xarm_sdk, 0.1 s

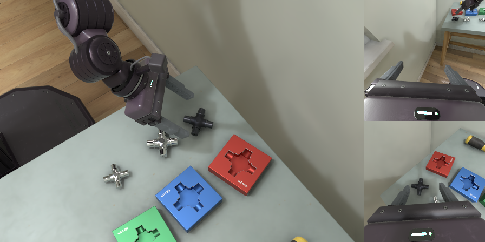R 350 -539 72, 52 -45 -73, -66 -75 0, 77. L 394 55 187, 41 -70 -59, -91 -35 -22, 110. Camera 139 -872 742, 26 42 -87, 82 -57 -3
right.set_servo_cartesian([350.2, -538.7, 71.8, 179.8, -43.3, -40.9])
right.set_gripper_position(598)
left.set_servo_cartesian([394.2, 54.8, 186.9, -159.7, -51.0, -85.2])
left.set_gripper_position(850)

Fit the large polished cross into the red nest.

right.set_servo_cartesian([315.0, -538.1, 70.7, 180.3, -42.7, -34.2])
left.set_servo_cartesian([394.0, 54.5, 186.9, -159.6, -50.9, -85.2])
